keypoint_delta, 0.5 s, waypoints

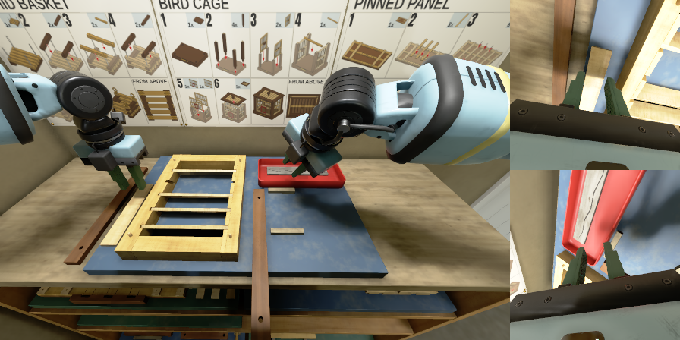R 90 277 350, -18 88 44, 51 47 -72, 28. L -295 311 324, 0 100 0, 100 0 0, 32. Base. Head -1 40. Camera 383, 0 64 77, 100 0 0

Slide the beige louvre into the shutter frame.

R476477508469528423505510457 L499499505513500501488500501 B500500500
